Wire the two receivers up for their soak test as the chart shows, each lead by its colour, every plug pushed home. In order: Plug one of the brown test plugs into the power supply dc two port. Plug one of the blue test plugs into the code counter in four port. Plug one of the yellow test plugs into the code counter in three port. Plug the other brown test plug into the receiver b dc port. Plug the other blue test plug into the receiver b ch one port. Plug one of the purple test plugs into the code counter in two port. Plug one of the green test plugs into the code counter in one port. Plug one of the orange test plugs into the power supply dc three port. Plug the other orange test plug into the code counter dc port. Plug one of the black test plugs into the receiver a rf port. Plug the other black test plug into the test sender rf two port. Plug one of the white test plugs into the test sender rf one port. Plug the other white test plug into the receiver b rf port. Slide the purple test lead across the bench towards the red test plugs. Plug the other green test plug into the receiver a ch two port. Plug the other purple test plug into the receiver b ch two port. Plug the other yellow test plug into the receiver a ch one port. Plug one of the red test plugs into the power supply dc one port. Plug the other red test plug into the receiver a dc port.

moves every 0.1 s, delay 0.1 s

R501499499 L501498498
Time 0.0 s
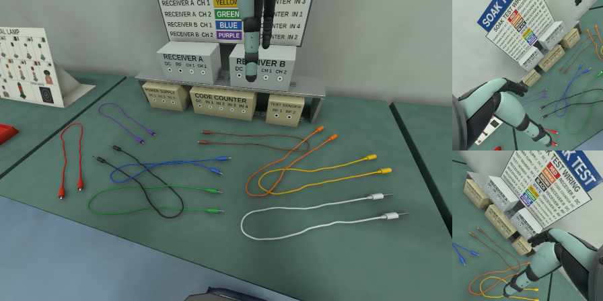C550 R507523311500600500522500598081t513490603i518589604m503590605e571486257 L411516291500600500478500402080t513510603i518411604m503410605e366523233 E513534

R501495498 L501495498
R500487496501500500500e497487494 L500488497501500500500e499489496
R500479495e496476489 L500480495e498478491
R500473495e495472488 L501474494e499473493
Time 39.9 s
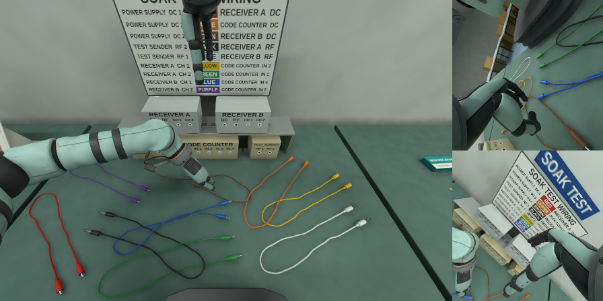C547 R488530328500600500500500600081t513490603i518589604m503590605e559488280 L484616322520595523424500565014t514479590i514442592m506464562e399562292 E500539

L525511486501512497500
R501499499 L515515491501508499500
L506516496501504500500
L502511498
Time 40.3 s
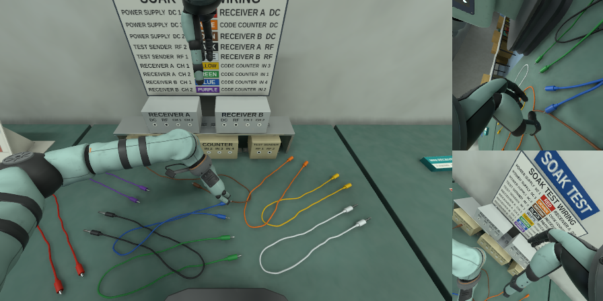C547 R488530328500600500500500600081t513490603i518589604m503590605e559488280 L495622316527594521438500578014t514479590i514442592m506464562e407568296 E500539

L501504498
hold
L500499499
hold
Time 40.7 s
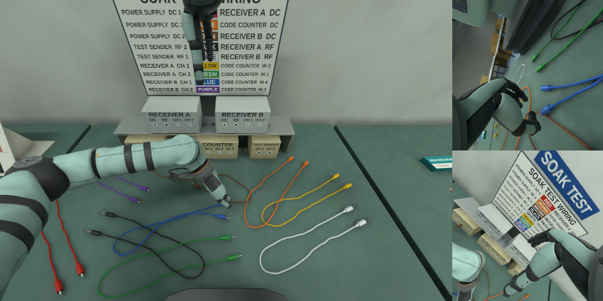C547 R488530328500600500500500600081t513490603i518589604m503590605e559488280 L496625315527594521439500579014t514479590i514442592m506464562e408570295 E500539

hold
hold
hold
L501498499
hold
L501499499
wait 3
L501508499500501500500t500499500i500501500
L502518499500502500500
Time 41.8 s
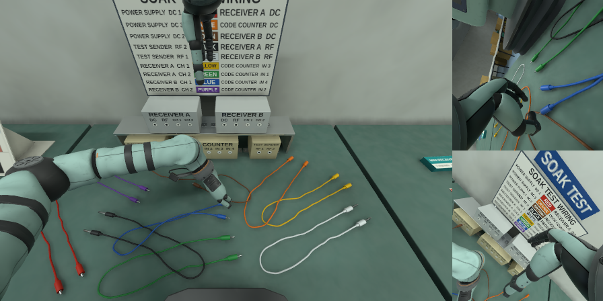C547 R488530328500600500500500600081t513490603i518589604m503590605e559488280 L496626316527594521439500579014t514479590i514442592m506464562e408570295 E500539

L502519499
L501517499501501500500
L500513499
L500510498
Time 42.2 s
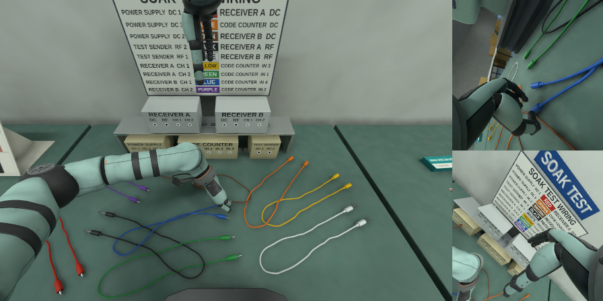C547 R488530328500600500500500600081t513490603i518589604m503590605e559488280 L496634316527594520440500580012t514478590i514443592m506464562e410576294 E500539

L501507499500500500500
L501504499
L500501499
L500500499
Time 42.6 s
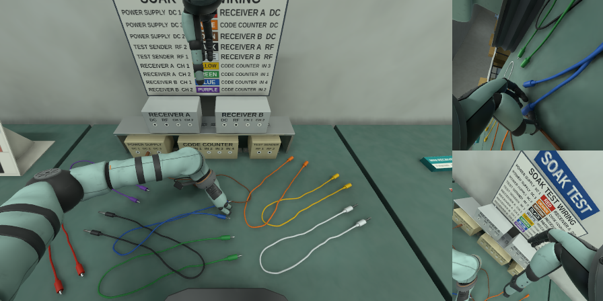C547 R488530328500600500500500600081t513490603i518589604m503590605e559488280 L497638316528594520441500580012t514478590i514443592m506464562e411578294 E500539

hold
hold
L500498499t500498500i500502500
L500497499t501496500i501505500
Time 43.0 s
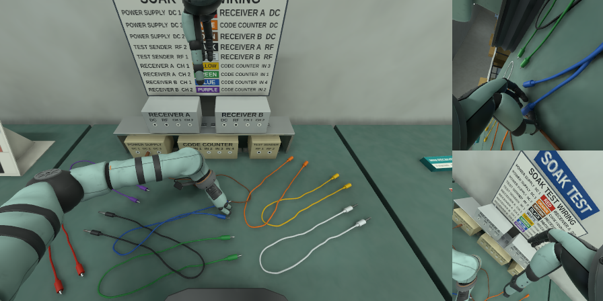C547 R488530329500600500500500600081t513490603i518589604m503590605e559488280 L497638316528594520441500580012t514478590i514443591m506464562e411578294 E500539

L500497499
Lt501497500i501505500
Lt500498500i500505500
Lt500498500i500505500
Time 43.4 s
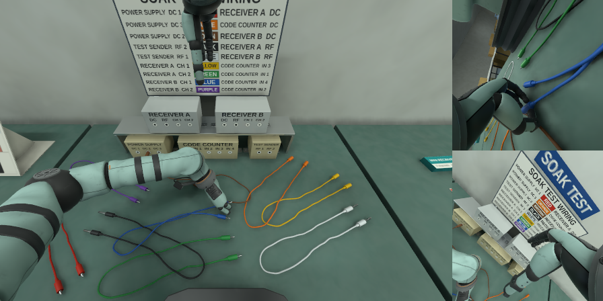C547 R488530328500600500500500600081t513490603i518589604m503590605e559488280 L496638315528594520441500580006t515475590i515448591m506464562e411578294 E500539

Lt500501500i499500500
Lt500500499i500502499
L500496499t500497498i501504497m500500498
L500494499t500494497i501506496m500500497
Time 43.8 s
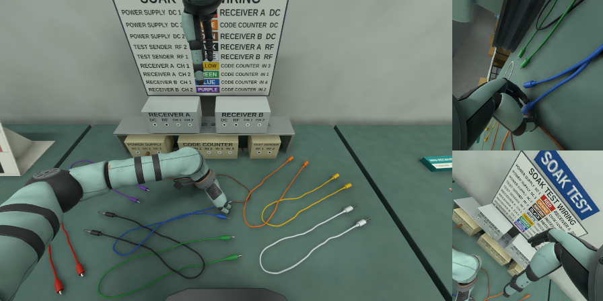C547 R488530329500600500500500600081t513490603i518589604m503590605e559488280 L496637315528594520441500580005t515475590i515450592m506464562e411578294 E500539

L500491499i501505497
L500489499t501494498i501506498m500500497
L501492499m500500497
hold
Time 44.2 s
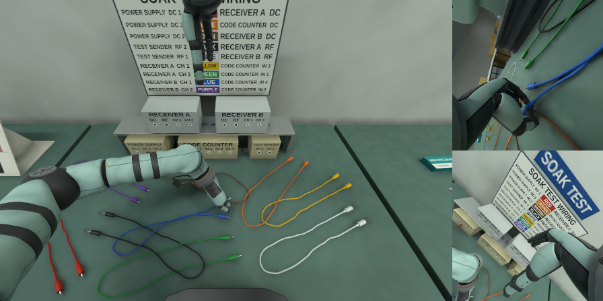C547 R488530328500600500500500600081t513490603i518589604m503590605e559488280 L496634315528594520441500580003t515473589i515451591m506464559e410576294 E500539

Lt500494499i501507497m500500497
Lt500494498
hold
L500497499t501491497i502509495m500499498
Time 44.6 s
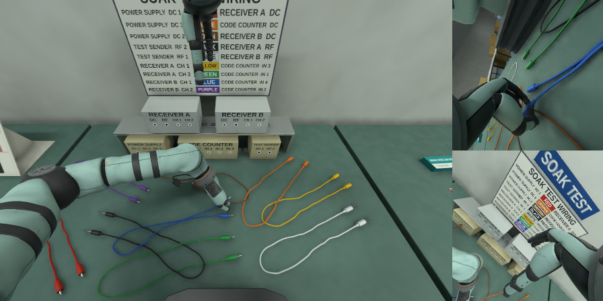C547 R488530328500600500500500600081t513490603i518589604m503590605e559488280 L496634315528594520441500580002t515473590i515452592m506464556e410576294 E500539

L500490499500498500500t501485493i503515490
L501482499500496500500t502480488i504519485
L501479501499492501500i504520485e496484504
L502480503498487502500t502480488m500500499
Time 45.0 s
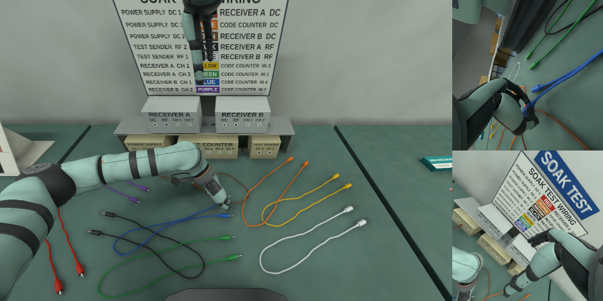C547 R488530328500600500500500600081t513490603i518589604m503590605e559488280 L496630315527594521438500579002t515472590i516452592m506463554e409574294 E500539

L504481508497484502500i504521484
L505482513497482502500i504520485
L506484516497482502500
L507488518497482502500
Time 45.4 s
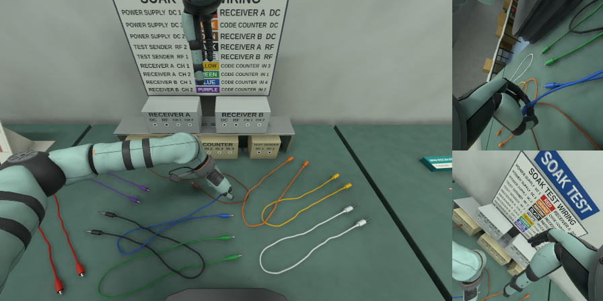C547 R488530329500600500500500600081t513490603i518589604m503590605e559488280 L497622320519596523421500562001t515471590i516452592m506463553e408566296 E500539

L507492520498482502500
L507496521498482501500
L507501521497482501500
L506504520497482501500
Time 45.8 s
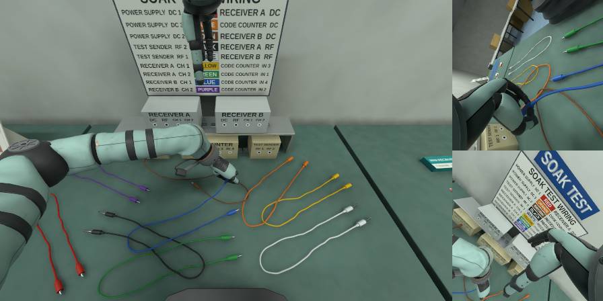C547 R488530328500600500500500600081t513490603i518589604m503590605e559488280 L500619328510597523409500541001t514471590i516452592m506463553e411562299 E500539

L505507519497482501500
L504510517498483500500
L503510514498485500500
L502510512498488500500
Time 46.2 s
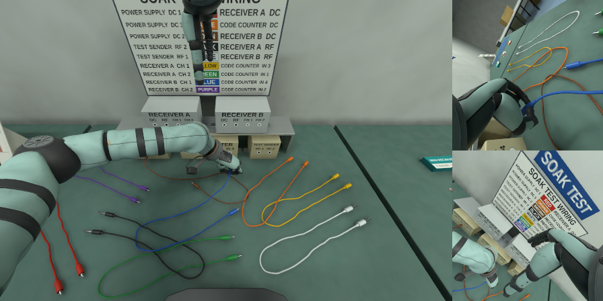C547 R488530328500600500500500600081t513490603i518589604m503590605e559488280 L502622337503598519401500514001t514471590i516453592m506463553e416562301 E500539

L501510510500494500500
L500510508e508506501
L500506505
L501502502
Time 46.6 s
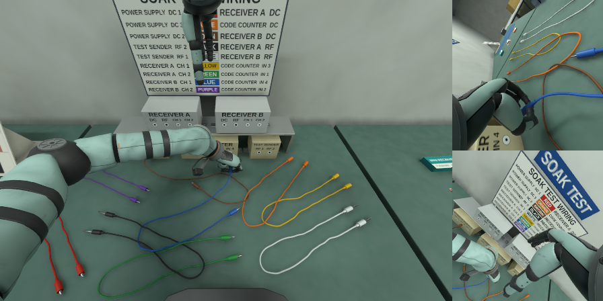C547 R488530328500600500500500600081t513490603i518589604m503590605e559488280 L502627342500599517400500500001t514471590i516453592m506463553e419564301 E500539

hold
hold
L499499505497499501500
L499498512494499501500
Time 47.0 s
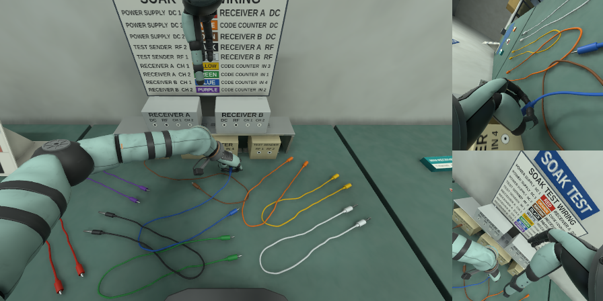C547 R488530328500600500500500600081t513490603i518589604m503590605e559488280 L502629344501598517400500500001t514471590i516453592m506463553e420565301 E500539

L500498515493499500500
L500498516492499500500
L500498516492499500500
L500498514493500500500
